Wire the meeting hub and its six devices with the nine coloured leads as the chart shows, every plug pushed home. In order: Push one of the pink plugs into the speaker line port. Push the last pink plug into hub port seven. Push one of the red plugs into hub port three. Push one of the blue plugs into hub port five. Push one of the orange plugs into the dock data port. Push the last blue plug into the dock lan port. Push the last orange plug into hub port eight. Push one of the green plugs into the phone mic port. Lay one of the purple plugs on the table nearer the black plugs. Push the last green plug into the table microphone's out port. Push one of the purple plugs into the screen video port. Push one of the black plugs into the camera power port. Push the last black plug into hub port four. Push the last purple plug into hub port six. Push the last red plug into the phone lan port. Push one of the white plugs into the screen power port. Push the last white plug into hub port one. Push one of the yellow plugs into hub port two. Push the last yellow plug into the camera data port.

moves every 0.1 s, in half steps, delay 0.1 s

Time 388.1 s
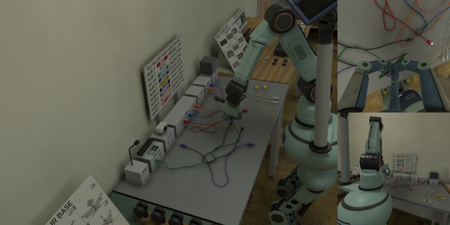C533 R549755612494590543585483550001t500493633i506505629m492508633e597625593

R407502422500458500500
R406504420500460500500
R406508420500462500500
R404510421501464502500
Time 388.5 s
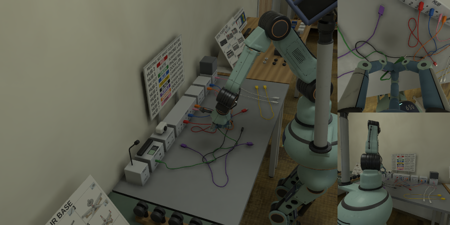C533 R529755594482590539566481573001t500493633i506504629m492508633e589631585

R404514421501466502500
R404516421501466502500
R405520424501468504500
R404524425503468503500
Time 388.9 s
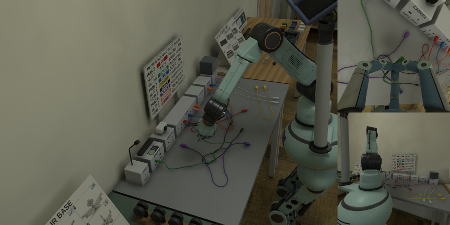C533 R508758577473590535545480587001t500493633i506504629m492508633e579641577

R404526427504470505500
R405530429504470505500
R406536433504472505500
R408542436504472505500
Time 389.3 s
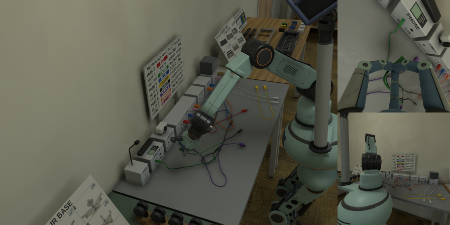C533 R487764561464588531525477594001t500493633i506504629m492508633e570656569

R411546439505472507500
R420548451505476507500
R430548462505480507500
R441546475505486507500
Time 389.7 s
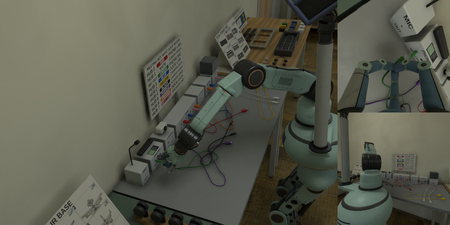C533 R469773548456586527508474596001t500493633i506504629m492508633e562675562

R453542488502490506500
R463536497500494506500m513489488
R472526504
R483514506t500510493i494495495m511490490
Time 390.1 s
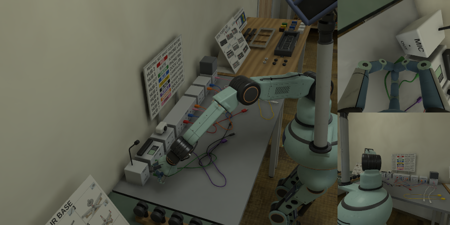C533 R460781545452584525503472596001t500493633i506504630m492508633e559687561

R491508505t500509494i495496497m509491492
R496502501499500503500
hold
R500500500501500502500i495496496m510491491
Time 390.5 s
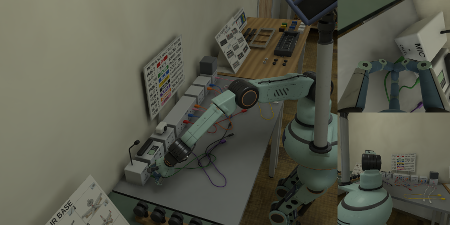C533 R458782546451583525503473596001t500493634i506504630m492508634e558688561

hold
hold
R496498501
R492498501503500501500
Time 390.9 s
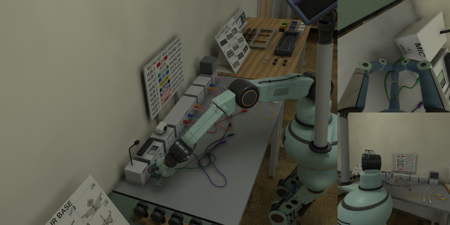C533 R458782546450583525503472596001t500493634i506504630m492508634e558688561

R490500502
R489500500501500502500
R490500502501500502500
R493500503
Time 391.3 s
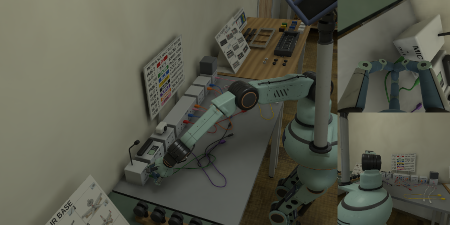C533 R456782546449582526503471596001t500493634i506504630m492508634e558691561

R491500504
R489500504
hold
hold
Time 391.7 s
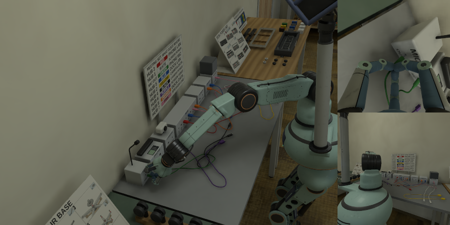C533 R454782547449582527503471596001t500493633i506504630m492508634e557693561

Rt500510493i494495495m511490490
Rt500509494i495496496m510491491
R498500501t500511492i493495494m512490489
R495500504i492494493m513489488
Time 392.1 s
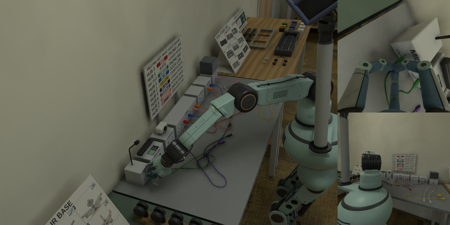C533 R454782547449582527503471596001t500493633i506504630m492508634e557693561

R491500505t500512491i491494493
R489500506
R489500506
R489500506m514489487
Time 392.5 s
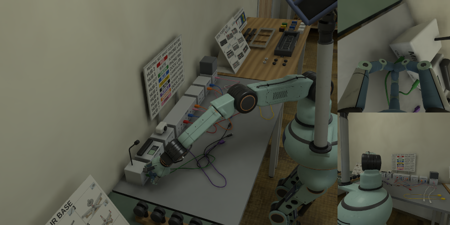C533 R452782548449582526503471596001t500493633i506504630m492508634e557695562

R488500507
R484502508
R485502510
R485500510
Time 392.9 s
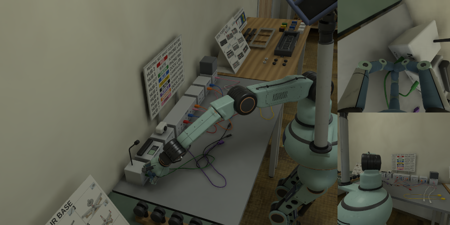C533 R451782548449582527503471596001t500493633i506504630m492508634e557697562

R483500511
R498502501500500500500
hold
R499502503
